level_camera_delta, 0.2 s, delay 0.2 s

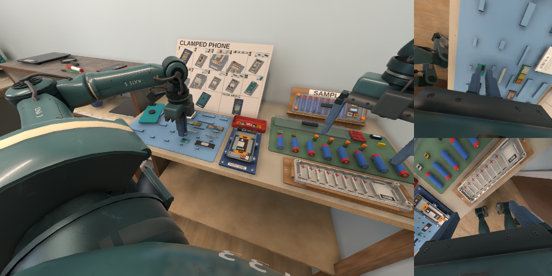R 309 214 244, 0 100 0, 67 0 -74, 110. L -86 347 449, 1 100 0, 33 0 94, 12. Base. Head 48 40. Camera 389, 0 64 77, 100 0 0

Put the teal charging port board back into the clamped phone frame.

R500500500 L499508501500500500500 B500500500
